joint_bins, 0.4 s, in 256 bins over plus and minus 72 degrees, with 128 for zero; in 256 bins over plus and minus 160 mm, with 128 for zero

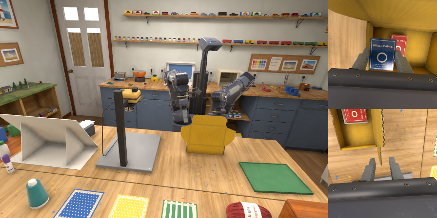R joints -14 35 2 50 -14 86 -78, 596 -143 218, 20 18 -96, 98 0 21, 30. L joints -11 33 26 85 -45 66 49, 532 52 107, 31 1 -95, 1 -100 -1, 55. Torso joints 404. Base. Camera 1434 -185 627, -92 -9 -39, -11 99 3

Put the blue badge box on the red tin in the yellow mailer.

128 128 128 128 128 128 128 69 118 137 126 120 126 130 135 105 128 128 128 128
